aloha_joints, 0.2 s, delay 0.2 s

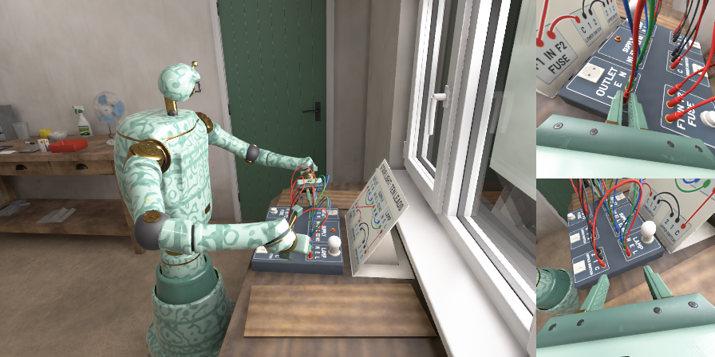R joints 67 61 -67 81 145 -76 126, 538 -293 161, 16 74 -65, 98 -21 0, 61. L joints 48 37 -45 69 127 -74 123, 567 180 69, 17 -81 -56, -98 -20 0, 11. Torso joints 315. Base. Camera 622 -1115 717, -17 91 -37, 98 16 -7
[0.839, 0.653, -0.779, 1.209, 2.213, -1.285, 2.152, 0.10, 1.171, 1.072, -1.161, 1.408, 2.534, -1.321, 2.198, 0.55, 0.315, 0.000, 0.000, 0.000]

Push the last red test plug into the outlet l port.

[0.843, 0.657, -0.789, 1.218, 2.196, -1.282, 2.168, 0.00, 1.173, 1.071, -1.161, 1.407, 2.534, -1.322, 2.201, 0.55, 0.315, 0.000, 0.000, 0.000]
